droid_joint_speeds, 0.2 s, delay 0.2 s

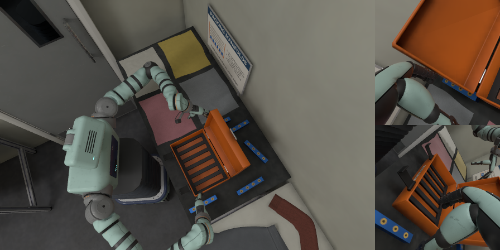R joints 61 67 -31 93 141 -100 -39, 515 -246 173, 23 4 -97, -20 98 -1, 81, tips 13 -10 103, 18 89 104, 3 90 105. L joints 72 63 -41 116 96 -112 97, 527 193 194, 0 0 -100, -100 0 0, 81, tips 13 10 103, 18 -89 104, 3 -89 105. Torso joints 227. Base. Camera 524 -245 1319, -5 33 -94, 100 -6 -7

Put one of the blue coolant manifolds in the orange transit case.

[-0.01, 0.00, 0.02, 0.02, 0.00, -0.01, 0.01, 0.00, 0.000, 0.000, 0.000, 0.000, 0.000, 0.000, 0.000, 0.000, 0.000, 0.00, 0.00, 0.00, 0.00, 0.00, 0.00, 0.00, 0.00, 0.000, 0.000, 0.000, 0.000, 0.000, 0.000, 0.000, 0.000, 0.000, -0.001, 0.000, 0.000, 0.00]
